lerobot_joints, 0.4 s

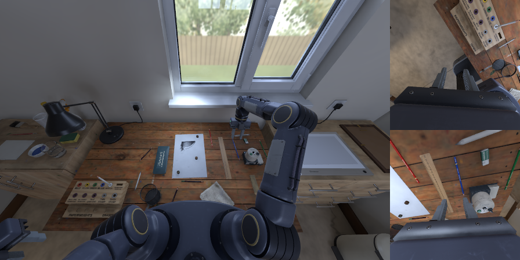R joints 8 55 6 64 -24 80 12, 538 -260 132, -32 2 -95, -9 -100 0, 39. L joints 27 -34 -42 119 -32 70 -12, 33 472 283, 0 0 -100, 76 -65 0, 40. Torso joints 521. Base. Head 0 50. Camera 49 0 780, 64 0 -77, 0 -100 0
{"right_j1.pos": 8.5, "right_j2.pos": 55.1, "right_j3.pos": 5.9, "right_j4.pos": 63.9, "right_j5.pos": -24.1, "right_j6.pos": 80.5, "right_j7.pos": 12.3, "right_grip.pos": 35, "left_j1.pos": 27.4, "left_j2.pos": -34.3, "left_j3.pos": -42.2, "left_j4.pos": 119.4, "left_j5.pos": -31.7, "left_j6.pos": 69.8, "left_j7.pos": -11.7, "left_grip.pos": 37, "t1.pos": 520.6, "forward.pos": 0.0, "left.pos": 0.0, "turn_left.pos": 0.0, "pan.pos": 0.0, "tilt.pos": 49.9}

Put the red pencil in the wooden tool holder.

{"right_j1.pos": -0.5, "right_j2.pos": 69.7, "right_j3.pos": 6.8, "right_j4.pos": 47.2, "right_j5.pos": -23.9, "right_j6.pos": 86.4, "right_j7.pos": 13.6, "right_grip.pos": 36, "left_j1.pos": 27.4, "left_j2.pos": -34.3, "left_j3.pos": -42.2, "left_j4.pos": 119.4, "left_j5.pos": -31.7, "left_j6.pos": 69.8, "left_j7.pos": -11.7, "left_grip.pos": 37, "t1.pos": 520.6, "forward.pos": 0.1, "left.pos": -0.1, "turn_left.pos": 0.0, "pan.pos": -0.1, "tilt.pos": 49.9}
